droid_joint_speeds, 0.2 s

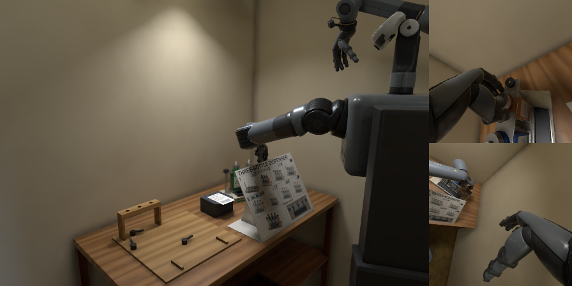R joints 143 30 -81 62 -69 105 -149, 386 117 691, -7 -39 -92, 89 39 -23, 96, tips 17 -13 122, 29 106 123, 6 107 125, -18 107 121. L joints 22 66 -23 82 73 -51 -7, 619 484 180, -1 2 -100, -97 23 2, 41, tips 17 -18 124, 26 -75 124, 6 -75 124, -13 -41 62. Torso joints 790. Base. Camera -967 267 653, 93 29 -23, 29 -96 -1

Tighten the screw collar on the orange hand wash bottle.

[0.00, 0.00, 0.00, 0.00, 0.00, 0.00, 0.00, 0.00, 0.000, 0.000, 0.000, 0.000, 0.000, 0.000, 0.000, 0.000, 0.000, 0.000, 0.000, 0.000, -0.21, -0.07, -0.11, 0.41, -1.60, -0.09, 2.53, 0.57, 0.000, 0.000, 0.000, 0.000, 0.000, 0.000, 0.000, 0.000, 0.000, 0.000, 0.002, 0.010, 0.000, 0.000, 0.000, 0.00]
